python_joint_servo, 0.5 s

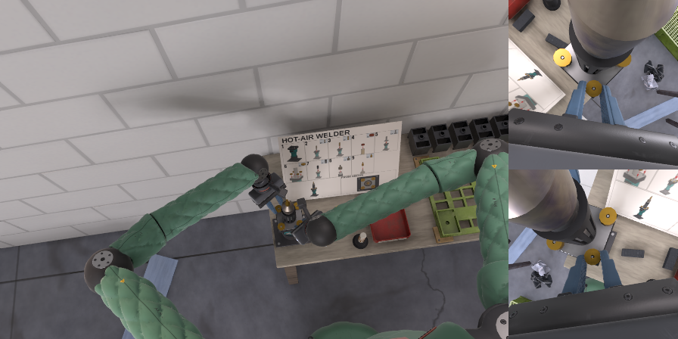R joints 62 35 -97 127 33 -80 77, 559 11 210, 39 15 -91, 35 -94 0, 23. L joints 76 36 -102 101 100 -73 -97, 645 63 210, -39 -16 -91, -35 93 -1, 23. Torso joints 890. Camera 209 124 1621, 39 -2 -92, -32 -94 -11
right.servo_j([1.077, 0.603, -1.691, 2.216, 0.571, -1.396, 1.348])
right.gripper.move(0.023)
left.servo_j([1.334, 0.620, -1.789, 1.771, 1.741, -1.279, -1.699])
left.gripper.move(0.023)
torso.move(0.890)

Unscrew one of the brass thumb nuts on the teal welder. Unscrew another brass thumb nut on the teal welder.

right.servo_j([1.123, 0.638, -1.730, 2.216, 0.620, -1.261, 1.150])
right.gripper.move(0.038)
left.servo_j([1.317, 0.658, -1.770, 1.799, 1.732, -1.206, -1.520])
left.gripper.move(0.038)
